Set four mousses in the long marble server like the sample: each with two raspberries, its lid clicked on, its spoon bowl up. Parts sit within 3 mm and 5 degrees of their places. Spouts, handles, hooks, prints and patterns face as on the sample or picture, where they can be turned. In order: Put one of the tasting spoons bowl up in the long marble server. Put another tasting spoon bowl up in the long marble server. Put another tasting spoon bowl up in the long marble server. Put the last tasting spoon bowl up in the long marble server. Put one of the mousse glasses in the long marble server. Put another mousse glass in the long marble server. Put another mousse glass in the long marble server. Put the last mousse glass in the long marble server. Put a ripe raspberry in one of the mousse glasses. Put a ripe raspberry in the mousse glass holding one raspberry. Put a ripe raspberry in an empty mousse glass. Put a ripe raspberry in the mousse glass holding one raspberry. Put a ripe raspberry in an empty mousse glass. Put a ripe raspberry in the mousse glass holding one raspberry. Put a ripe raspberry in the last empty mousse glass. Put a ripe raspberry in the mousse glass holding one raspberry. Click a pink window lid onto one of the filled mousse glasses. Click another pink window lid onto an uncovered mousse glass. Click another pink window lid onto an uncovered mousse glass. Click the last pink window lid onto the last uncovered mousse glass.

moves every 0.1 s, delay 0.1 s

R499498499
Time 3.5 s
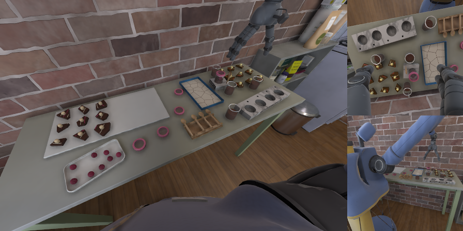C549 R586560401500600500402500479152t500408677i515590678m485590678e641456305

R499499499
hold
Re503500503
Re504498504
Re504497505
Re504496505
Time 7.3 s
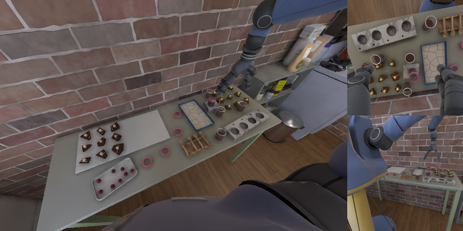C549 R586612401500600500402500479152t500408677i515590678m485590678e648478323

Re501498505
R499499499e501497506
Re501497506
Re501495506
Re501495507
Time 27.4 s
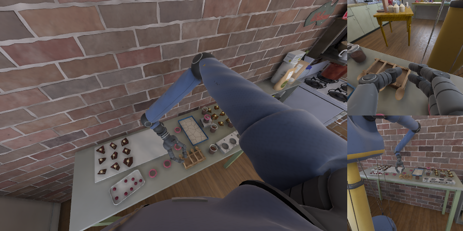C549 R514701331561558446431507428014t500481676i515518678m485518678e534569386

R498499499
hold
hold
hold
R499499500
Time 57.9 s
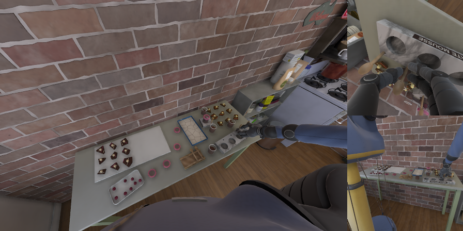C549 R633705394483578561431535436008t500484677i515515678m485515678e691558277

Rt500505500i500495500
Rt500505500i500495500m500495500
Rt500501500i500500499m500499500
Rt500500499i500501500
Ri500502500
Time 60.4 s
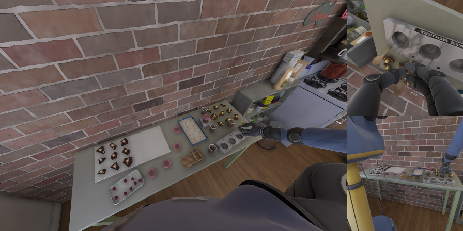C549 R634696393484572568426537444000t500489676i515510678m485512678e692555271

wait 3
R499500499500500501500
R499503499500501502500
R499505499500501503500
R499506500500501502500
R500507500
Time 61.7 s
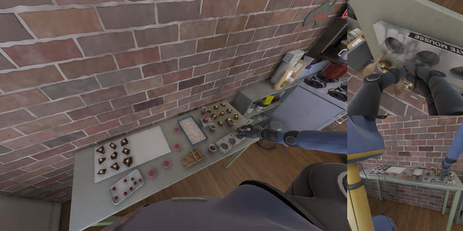C549 R633703393483571568424534445000t500489676i515510678m485512678e691557276

R500503499
hold
hold
hold
R499498498
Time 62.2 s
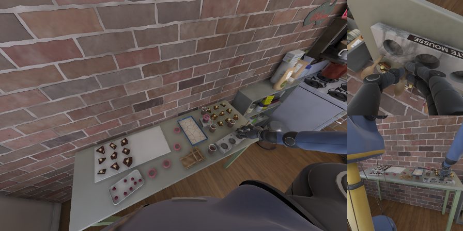C549 R634705393483571568424534445000t500489676i515510678m485512678e691558278

hold
R499498499
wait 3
Rm500499500
Rt500499500i500501500m500501500
Rt500497500i500503500m500502500
Rt500496500i500504500m500504500
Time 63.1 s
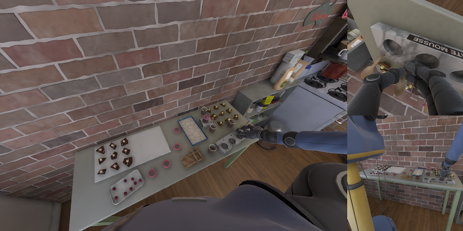C549 R633705393483571568424534445001t500488676i515511678m485513678e691558278

Rt500495500i500505500m500505500
Rt500495500i500505500m500503500
hold
hold
hold
hold
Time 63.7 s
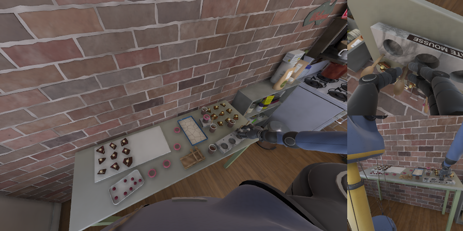C549 R634705393483571568424534445013t500481676i515517678m485517678e691558278

R501493487499500499500
R500487475496500497500
R485483474491501494500
R466480480486501491500
R459480484484500490500
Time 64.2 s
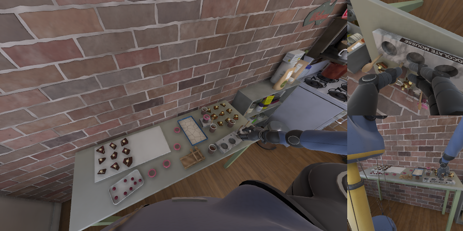C549 R629700384488578561425533443013t500481676i515517678m485517678e692555271

R459482487484500490500
R461485488484501490500
R462487487484500490500
R463490487485500491500
R462493487485501491500
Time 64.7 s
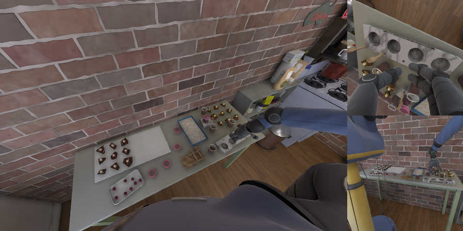C549 R609692375503593537431529434013t500481676i515517678m485517678e689558287

R461495486485501491500
R462496487485500491500
R463498487485500491500
R462498487485501491500
R463498488485501492500e451508565
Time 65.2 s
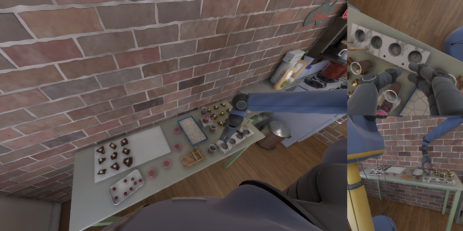C549 R590691367517598512435521427013t500481676i515517678m485517678e672565324

R466498488486500493500e452494559
R468498488487500493500e449484557
R468498489488501493500e447484553
R467499488487501494500e444487548
R465500488485500494500e441489545
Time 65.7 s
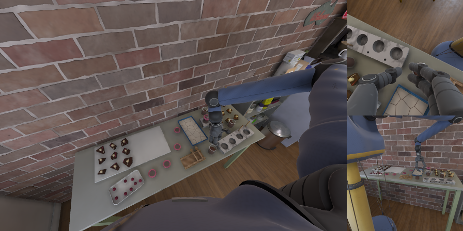C549 R573691359529595489436511424013t500481676i515517678m485517678e645562355

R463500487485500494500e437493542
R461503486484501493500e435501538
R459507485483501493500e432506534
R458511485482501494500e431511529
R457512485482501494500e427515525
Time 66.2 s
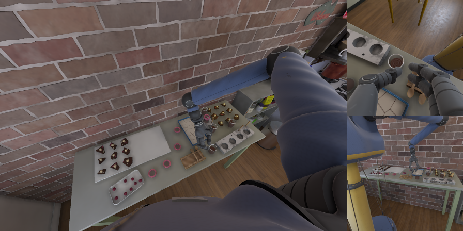C549 R554693351540583462436496423013t500481676i515517678m485517678e610559377

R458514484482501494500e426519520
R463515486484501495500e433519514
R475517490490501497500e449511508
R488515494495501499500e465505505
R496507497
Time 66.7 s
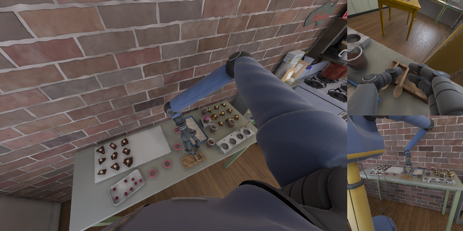C549 R537703343547565441434481427014t500481676i515517678m485517678e574568386

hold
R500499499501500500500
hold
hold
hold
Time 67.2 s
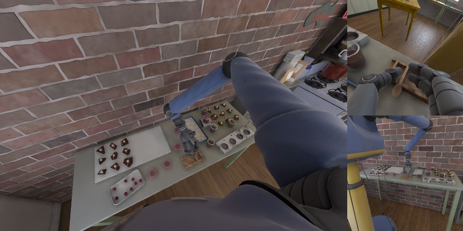C549 R536704343547565440434481427014t500481676i515517678m485517678e570568387

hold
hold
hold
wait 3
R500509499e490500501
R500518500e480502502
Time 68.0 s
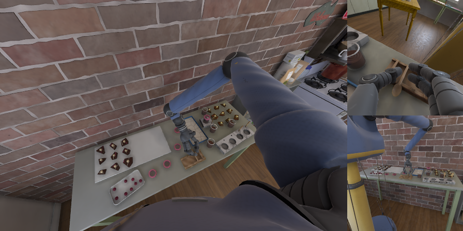C549 R536704343547565440434481427014t500481676i515517678m485517678e570568387

R499517500e484505501
R499512500
hold
R500500499
hold
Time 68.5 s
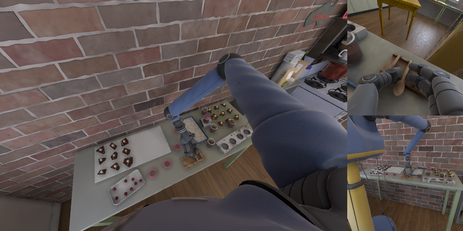C549 R536712344547565440434481427014t500481676i515517678m485517678e565570387

R499499498500500500500
Rt500504500i500497500m500496500
Rt500505500i500496500m500495500
Rt500505500i500496500m500495500
Rt500505500i500496500m500495500
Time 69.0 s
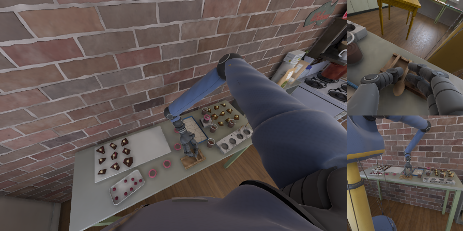C549 R536712344547565440434481427008t500484677i515515678m485515678e564570387

Rt500505500i500496500m500495500
R499499499t500505500i500496500m500499500
Rt500499500i500496500
Rt500501499i500501500m500498499
Ri500501500m500496499
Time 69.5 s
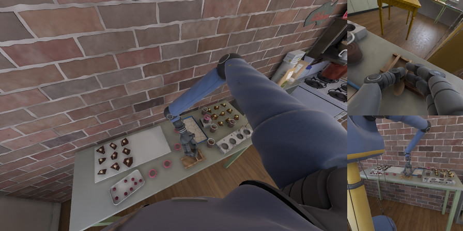C549 R536712344547565440434481427000t500489677i515510678m485512679e564570387

Rm500497499
hold
hold
R501486500501500500500
R505473501503500501500
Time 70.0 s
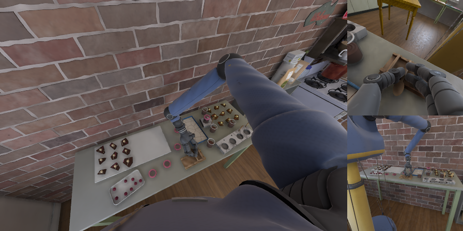C549 R536711344547565440434481427000t500489676i515511678m485511679e564570387

R517465505510499505500
R530461509517498508500e563447493
R536462512520498509500
R536466513521499509500
R535472513520499509500
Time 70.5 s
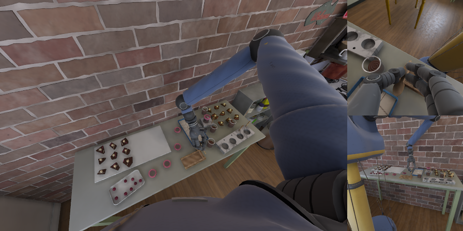C549 R550692350539584462438493422000t500489676i515511678m485511679e590547384

R534482513518499509500e567473470
R535490513517499508500e562479468
R534493513517499508500e561484464
R531495511515499507500e559493462
R529497509513499506500e559502459
